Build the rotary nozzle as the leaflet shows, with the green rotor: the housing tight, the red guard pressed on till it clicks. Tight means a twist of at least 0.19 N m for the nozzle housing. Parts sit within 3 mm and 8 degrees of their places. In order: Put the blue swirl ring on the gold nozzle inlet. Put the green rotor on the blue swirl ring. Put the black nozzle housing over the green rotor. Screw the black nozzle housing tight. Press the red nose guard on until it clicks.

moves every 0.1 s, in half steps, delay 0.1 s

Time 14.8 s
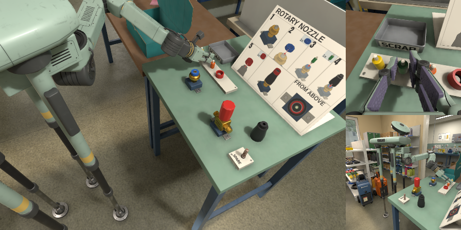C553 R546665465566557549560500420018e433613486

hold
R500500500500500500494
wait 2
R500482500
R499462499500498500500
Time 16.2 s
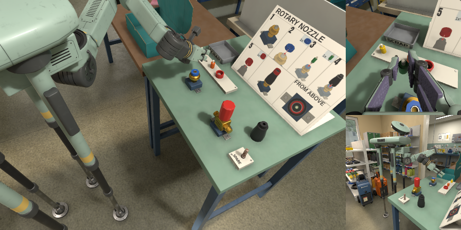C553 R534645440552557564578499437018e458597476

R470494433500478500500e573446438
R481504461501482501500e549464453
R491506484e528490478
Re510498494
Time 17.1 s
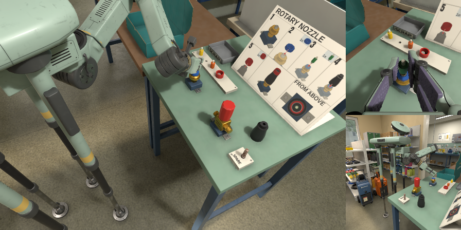C553 R529644428542557571586500449018e469590467

R503510500
R501510501
R500510500
R499510499
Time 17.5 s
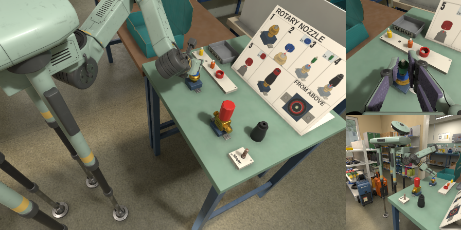C553 R529646428542557571586500449018e470591466

R500510500
R500510500
R500508500
R500508500
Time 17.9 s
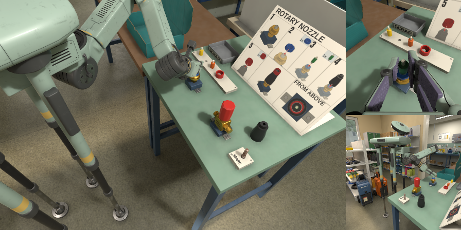C553 R529648428542557571586500449018e471592466

R500506500
hold
hold
R500502500500498500513
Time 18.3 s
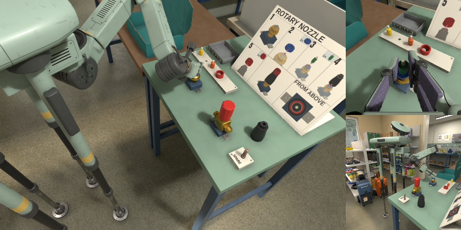C553 R529649428542557571586500449018e471592466

hold
hold
hold
R500500500
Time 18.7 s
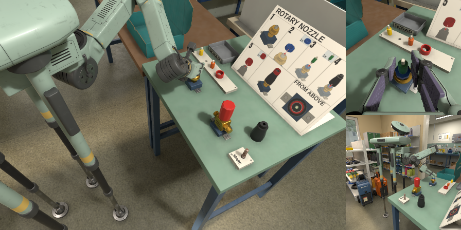C553 R529649428541557571587500450031e472592466

hold
R499492496
R494476490497502500500
R491454475494502503521
R494436460491500505500
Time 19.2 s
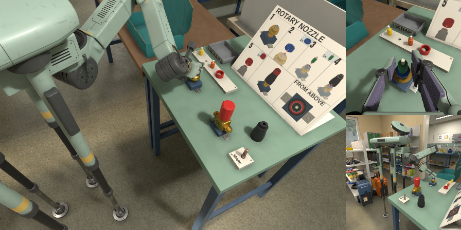C553 R528646427542558570586499449031e471591466

R507432445487500509500e514472471
R525434432479498513500e526472463
R543444425475500514500
R555460421475500514500
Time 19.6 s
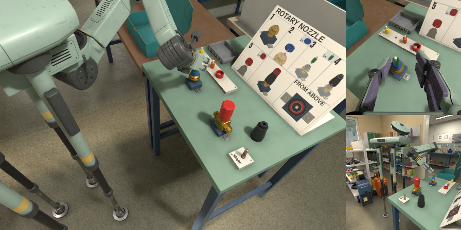C553 R531632415537569563586500450052e476586459

R567474422474500515500
R572484422474500515500
R578492425474500515500
R581500425472500514500e563526441
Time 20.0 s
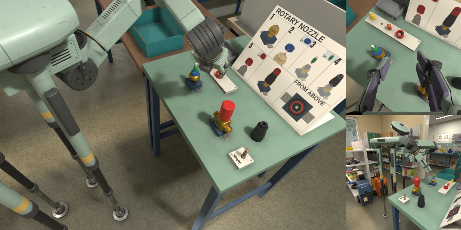C553 R545627398528583549587500450052e489587447

R581508428472502514500e560532441
R580514431474502513500e554534441
R580518434474500513500
R582524432474500513500
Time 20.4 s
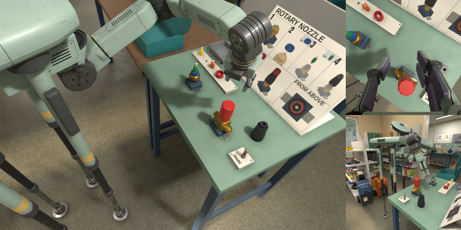C553 R561628383517593532587501450052e501593433

R580534437474500513500
R577546439472500514500
R567556449474500513500
R555564459475502511500
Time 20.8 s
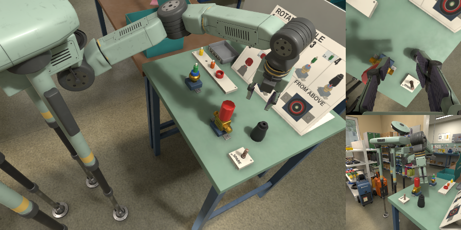C553 R577636370505599513587501450052e510602418

R535560474481500509500
R519550488487500504500
R506532497493500501500
R501514501
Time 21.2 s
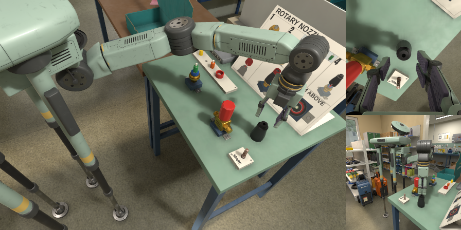C553 R584647365499600500586501450052e512608415

hold
hold
R501512501501500499500
R501526501
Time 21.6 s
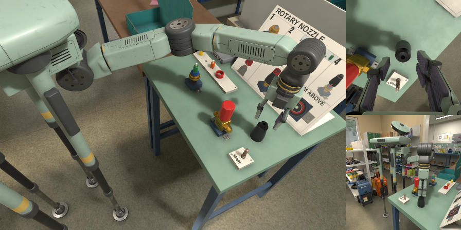C553 R584649365500600500586500450052e512609415

R499538501
R499540501
R500536500
R500528500500500500475
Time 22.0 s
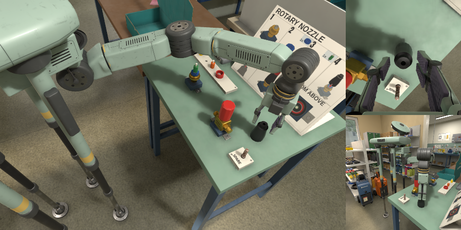C553 R584657365500600500586500450052e512613418

R500516500
R500508500
hold
hold
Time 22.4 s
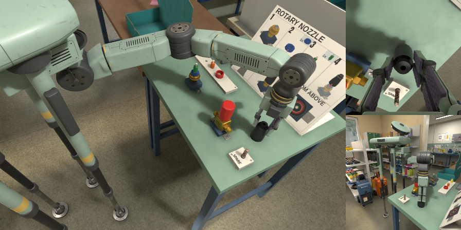C553 R584659365500600500586500450036e513614418

hold
hold
hold
R499482501500496500500
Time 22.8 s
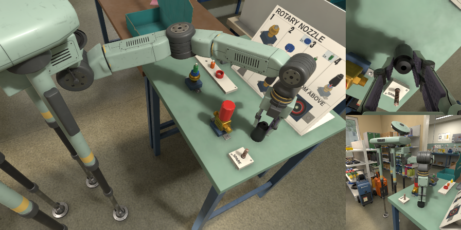C553 R584659365500600500586500450036e513614418

R497460508500492500500
R484440530499482499500
R470432554500472500500e474456552
R458438573500466500500e465454572
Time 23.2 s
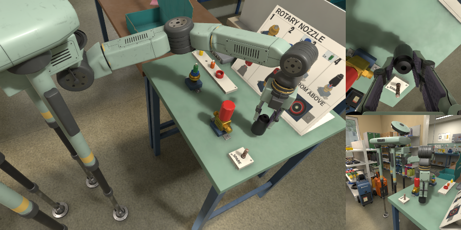C553 R581648371501600500592499461036e510608424

R451444581501466501500
R444452587501466501500
R438454587499466501500
R434460586499468501500
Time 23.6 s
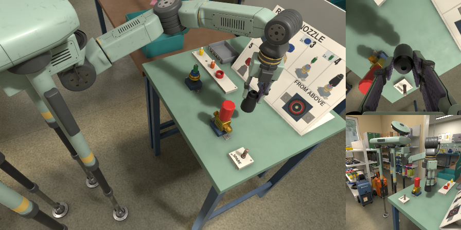C553 R569638388501600500599499485036e500601441

R433462584500468503500
R430466584500468503500
R427466584500468503500
R425470581500468503500e427488565
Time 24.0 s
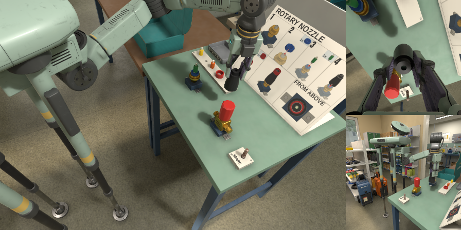C553 R555630406501600500600499507036e486596457

R423472579500468503500e424492562
R422478578501466501500e419494559
R419482575501464501500e411488553
R424490565500466503500e404470540
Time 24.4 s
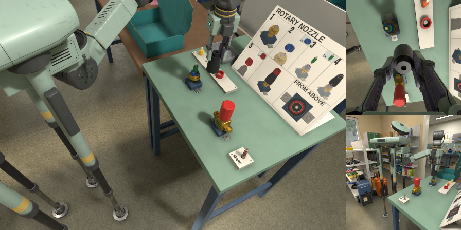C553 R539625422501600501595499531036e468595469

R436498552499468501500e412468528
R461506532499474501500e444484518
R481510517500482500500
R494508505
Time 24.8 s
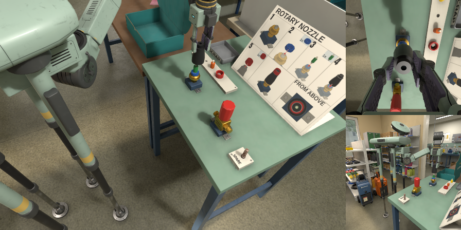C553 R530626429501600500587499549036e455591474

R497504500501498501500
hold
hold
R501518501
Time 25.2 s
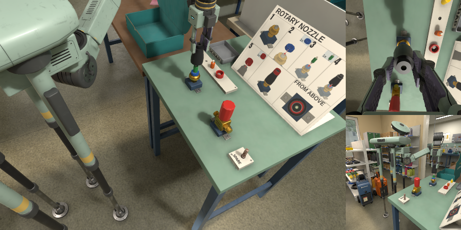C553 R529626429500600501587500549036e455590474

R501536501
R500554500
R500558500
R500552500
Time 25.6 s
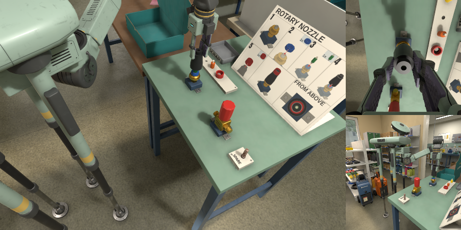C553 R529636429500600501587500549036e455594476

R500540500
R500526500
R500520500
hold
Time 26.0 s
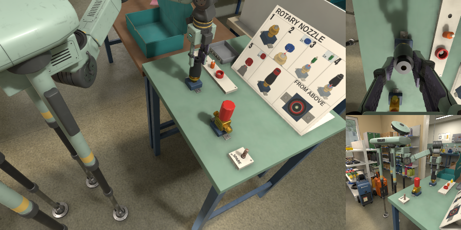C553 R529643429500600501587500549036e455597477

hold
R500504500500544500500e508524506
R500504500500588500500
R500504500500610500500e508526506
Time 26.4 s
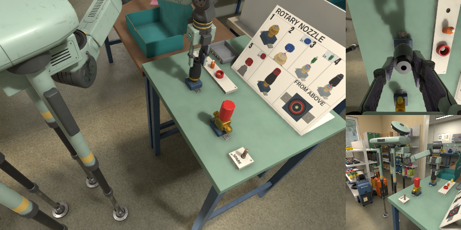C553 R529643429500600501597500522036e456601478

R500504500499612501500e501508501
R500504500500610503500e503506500
R500504500501614501500e500500500
R500504500501612501500
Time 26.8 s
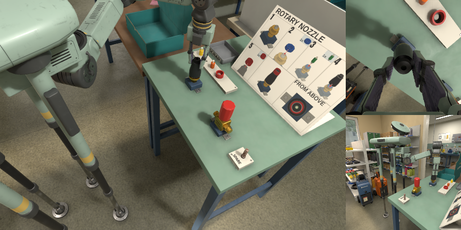C553 R529643429501600500585499447036e456602478

R500504500501614501500e500492497
R500504500503612503500
R499504499503610503500e501496499
R499504499503612503500e503496497
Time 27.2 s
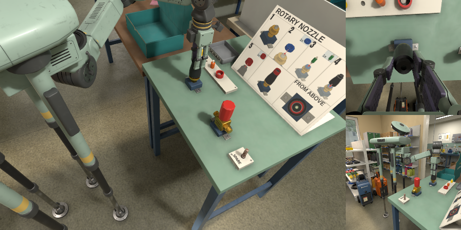C553 R530643429501600500521500402036e456603478

R499504499503612503500e504500499
R497504500503612503500e501498499
R497504500501612501500
R497504500501612501500e499494499
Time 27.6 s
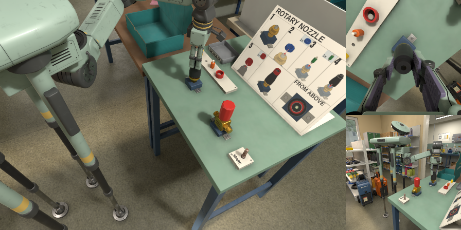C553 R530643429501600500444500417035e457603478

R499504501501610501500
R499504501501610501500e499496499
R499504501501612501500e499496499
R499504501501610501500e500500500
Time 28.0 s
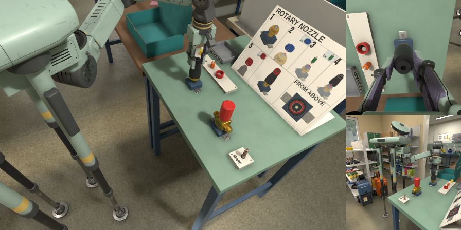C553 R530643429500600500402500481035e456602478

R499504501501610501500e501498499
R499504501501612501500
R499504501501614501500e499494499
R500504503501612501500e500500500
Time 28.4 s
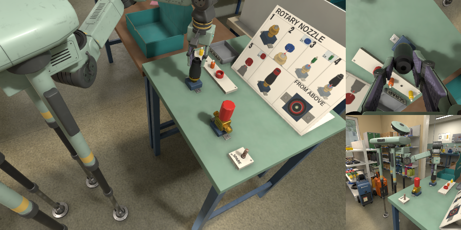C553 R529643429501600500418501557035e456603478

R500504503501610501500e499494499
R500504503503610503500e501498499
R500504503504612502500e503502500
R500504503503614500500e503498497
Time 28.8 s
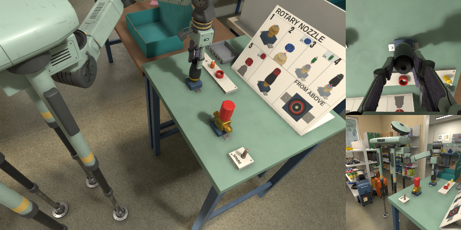C553 R529643429500600499483501599035e456603478

R501504501503602500500
R501504501503566500500e504504499
R501504501503528500500
hold
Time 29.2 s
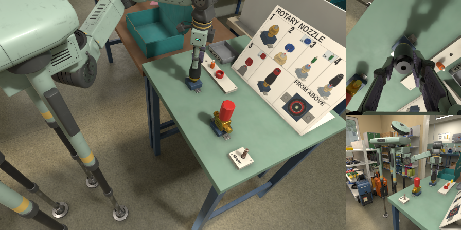C553 R529643429500600499531501595035e457604479

hold
R500500500500500500500
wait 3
R501502501501498501511
R501504501503488500500
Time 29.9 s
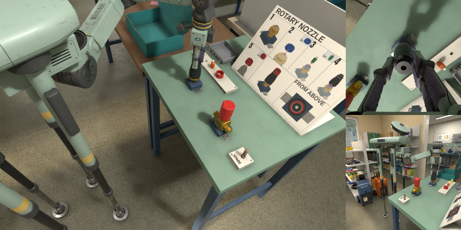C553 R529643429500600499531501595036e457604478

R501506501503450500500
R500504500501410499500
R500500500500390497500
R500500500499386499500
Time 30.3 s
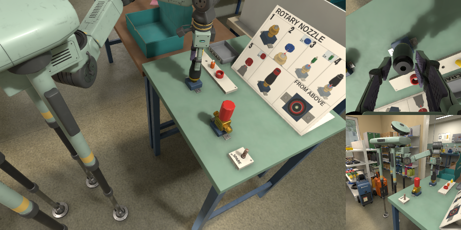C553 R529644429500600501479499598047e455598477

R500500500499384499500
R500500500500384500500e493482495
R499498499499386499500e497492497
R500500500499384499500e500502500
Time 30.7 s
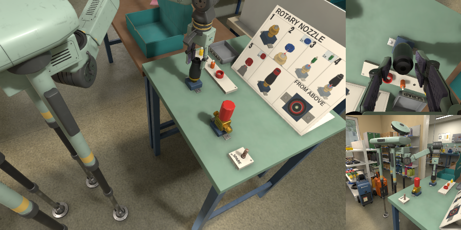C553 R529644429500600500413500550047e453594476

R501500501500386500500e503508503
R500500500500386500500e504506502
R500500500501384499500e501504501
R500500500500384497500e497498500
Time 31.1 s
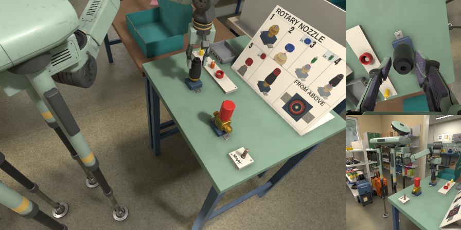C553 R529644429500600501405500470047e453594476

R500500500499386499500e499502501
R500500500499384499500e499496499
R500500500500384500500e500500500
R500500500500382500500e500498500
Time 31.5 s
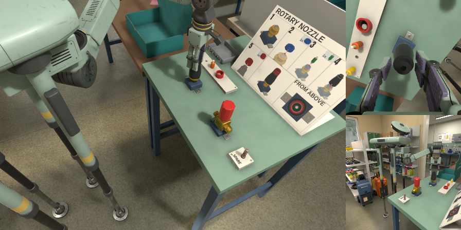C553 R529644429500600500458500409047e453594476

R500500500500384500500e501502501
R500500500501386499500e499496499
R500500500501386499500e500502500
R500500500500390497481e499502501
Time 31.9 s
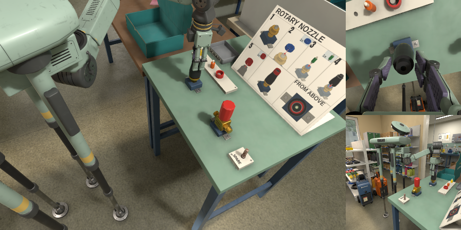C553 R529644429500600501539501408047e453594476

R500500500499432499500
R500500500500484500500
R500500500501546501500
R500500500501592501500
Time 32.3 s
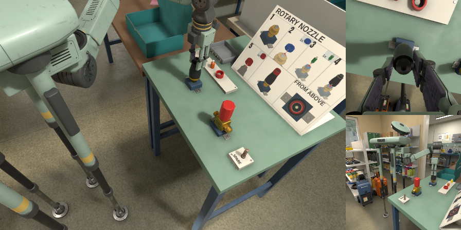C553 R529644429500600501553501415037e454595476

R500502500499612501500
R500502500499616501500
R500502500500616503500e507518505
R500502500501616501500
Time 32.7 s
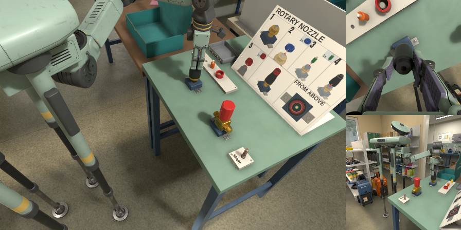C553 R530644429500600500474500403036e456602478

R500502500501614501500e500502500
R499502501501614501500e497498500
R499502501501616501500e499502501
R499502501500616503500e500500500
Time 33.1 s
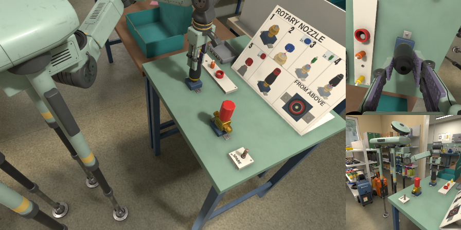C553 R530644429501600501411501454036e456603478

R499502501500616503500e500500500
R499502501501616501500e499494499
R499502501501618501500
R499502501501616501500e499496499
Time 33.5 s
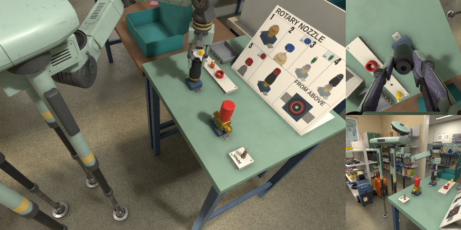C553 R530644429501600500403501525036e456602478

R499502501501616501500e503498497
R499502501501616501500e497488497
R499502501503618503500e501498499
R499502501503618503500e503496497
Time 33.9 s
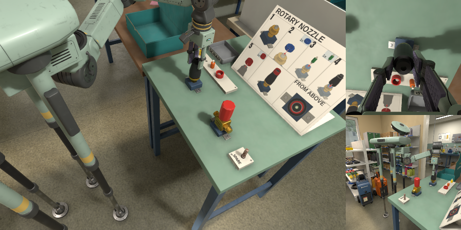C553 R529644429501600500463500593036e456602478

R500502503503616503500e504500499
R500502503501608501500
R500502503501570501500
R501502501503530500500
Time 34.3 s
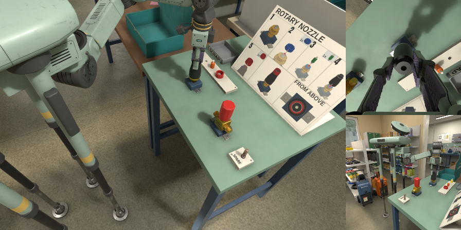C553 R529644429500600500532500595036e457605479

hold
hold
R500502503500496500510
R500502503500488500500
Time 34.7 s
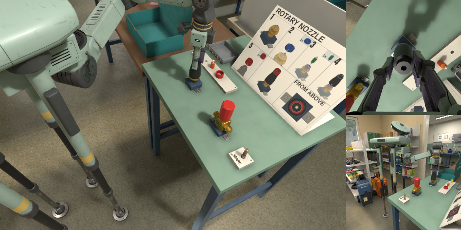C553 R529644429500600500534500594037e457605479

R500502500501450499500
R501500499501410499500
R500498500501388499500e484456491
R500498500499384499500
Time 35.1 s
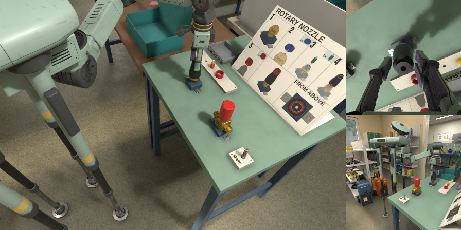C553 R530644429500600501491499600046e456602478

R500498500499386499500
R500500500499382499500e492480494
R500500500499382499500e493486495
R500502500499384499500e500502500
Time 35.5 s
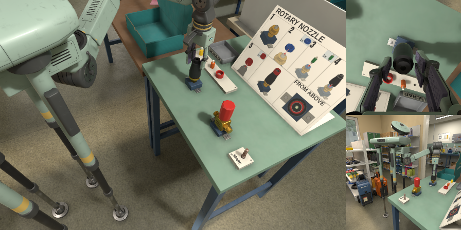C553 R529644429500600500420500560046e453594476

R500500500500386500500e501502501
R500500500500386500500e504506502
R500500500501384499500e500500500
R500500500500386497500e501504501
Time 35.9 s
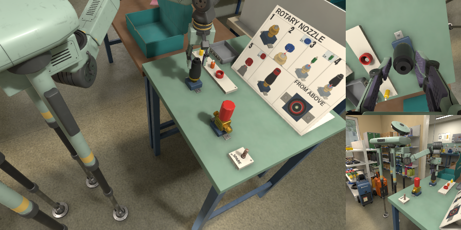C553 R529644429500600501404500472046e453594476

R500500500499382499500e497498500
R500500500499384499500e500502500
R500500500500382500500e499496499
R500500500500384500500e501502501
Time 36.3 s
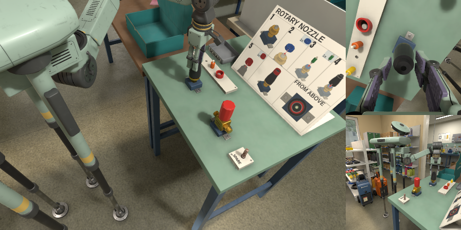C553 R530644429500600500457500410046e453594476

R500500500500382500500e499496499
R500500500501384499500e500500500
R500500500501386499500e497496500
R500500500499392499481e500506503
